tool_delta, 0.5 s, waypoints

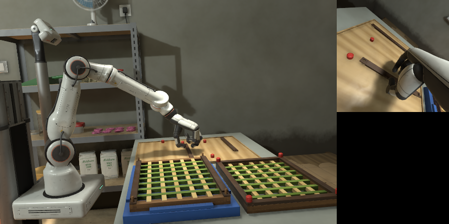R 83 385 1338, 1 100 0, 100 -1 6, 10, tips 24 44 155, 25 89 157, 9 62 105, -14 57 94, -30 55 84. Base. Camera 1171, -1 14 99, 100 6 0

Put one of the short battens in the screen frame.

R499500515501501500501t500500500i500499500m500500500r500500500l500500499 B500500500
